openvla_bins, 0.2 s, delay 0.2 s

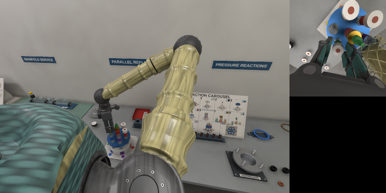R -222 194 852, 4 85 53, 31 49 -81, 37. Base. Camera 789, -4 -84 -54

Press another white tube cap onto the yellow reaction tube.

127 120 124 128 128 128 84 128 128 128
